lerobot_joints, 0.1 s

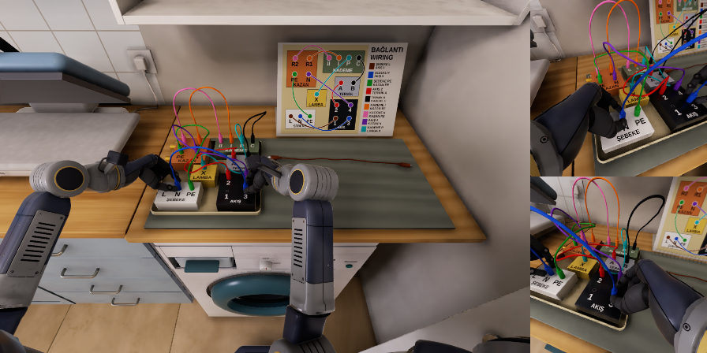R joints -64 34 53 105 -3 -78 14, 507 46 973, 6 56 -83, 100 -1 6, 5, tips 15 33 124, 16 61 126, 7 45 63, -10 43 56, -22 42 51. L joints 74 49 -70 99 72 -65 19, 514 239 971, 3 -57 -82, -100 0 -5, 5, tips 15 -34 124, 16 -62 126, 7 -45 63, -10 -43 56, -22 -42 51. Torso joints 591. Base. Head 0 48. Camera 112 2 1450, 67 0 -75, 0 -100 0
{"right_j1.pos": -63.7, "right_j2.pos": 34.0, "right_j3.pos": 53.2, "right_j4.pos": 104.5, "right_j5.pos": -3.1, "right_j6.pos": -78.5, "right_j7.pos": 14.2, "right_grip.pos": 5, "right_thumb_x.pos": 15.4, "right_thumb_y.pos": 33.0, "right_thumb_z.pos": 124.0, "right_index_x.pos": 15.8, "right_index_y.pos": 61.4, "right_index_z.pos": 126.3, "right_middle_x.pos": 6.5, "right_middle_y.pos": 44.6, "right_middle_z.pos": 63.2, "right_ring_x.pos": -10.1, "right_ring_y.pos": 43.0, "right_ring_z.pos": 55.8, "right_little_x.pos": -22.0, "right_little_y.pos": 42.2, "right_little_z.pos": 50.7, "left_j1.pos": 74.1, "left_j2.pos": 48.6, "left_j3.pos": -69.6, "left_j4.pos": 99.2, "left_j5.pos": 71.6, "left_j6.pos": -65.2, "left_j7.pos": 19.4, "left_grip.pos": 5, "left_thumb_x.pos": 15.1, "left_thumb_y.pos": -33.9, "left_thumb_z.pos": 123.5, "left_index_x.pos": 15.7, "left_index_y.pos": -62.4, "left_index_z.pos": 126.2, "left_middle_x.pos": 6.8, "left_middle_y.pos": -45.1, "left_middle_z.pos": 62.9, "left_ring_x.pos": -10.4, "left_ring_y.pos": -42.7, "left_ring_z.pos": 56.1, "left_little_x.pos": -21.7, "left_little_y.pos": -42.0, "left_little_z.pos": 51.2, "t1.pos": 590.9, "forward.pos": 0.0, "left.pos": 0.0, "turn_left.pos": 0.0, "pan.pos": 0.0, "tilt.pos": 48.1}

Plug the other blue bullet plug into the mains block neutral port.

{"right_j1.pos": -61.9, "right_j2.pos": 34.7, "right_j3.pos": 53.0, "right_j4.pos": 105.5, "right_j5.pos": -2.5, "right_j6.pos": -80.6, "right_j7.pos": 12.8, "right_grip.pos": 15, "right_thumb_x.pos": 15.4, "right_thumb_y.pos": 27.0, "right_thumb_z.pos": 124.0, "right_index_x.pos": 14.8, "right_index_y.pos": 66.4, "right_index_z.pos": 125.3, "right_middle_x.pos": 6.5, "right_middle_y.pos": 43.6, "right_middle_z.pos": 70.2, "right_ring_x.pos": -10.1, "right_ring_y.pos": 41.2, "right_ring_z.pos": 59.7, "right_little_x.pos": -22.1, "right_little_y.pos": 41.2, "right_little_z.pos": 53.8, "left_j1.pos": 74.5, "left_j2.pos": 49.7, "left_j3.pos": -68.4, "left_j4.pos": 99.9, "left_j5.pos": 72.8, "left_j6.pos": -66.5, "left_j7.pos": 19.7, "left_grip.pos": 14, "left_thumb_x.pos": 15.1, "left_thumb_y.pos": -27.9, "left_thumb_z.pos": 123.5, "left_index_x.pos": 14.7, "left_index_y.pos": -66.4, "left_index_z.pos": 125.2, "left_middle_x.pos": 6.8, "left_middle_y.pos": -44.0, "left_middle_z.pos": 67.7, "left_ring_x.pos": -10.4, "left_ring_y.pos": -41.7, "left_ring_z.pos": 59.1, "left_little_x.pos": -20.7, "left_little_y.pos": -39.0, "left_little_z.pos": 55.2, "t1.pos": 591.1, "forward.pos": 0.0, "left.pos": 0.0, "turn_left.pos": 0.0, "pan.pos": 0.0, "tilt.pos": 48.1}
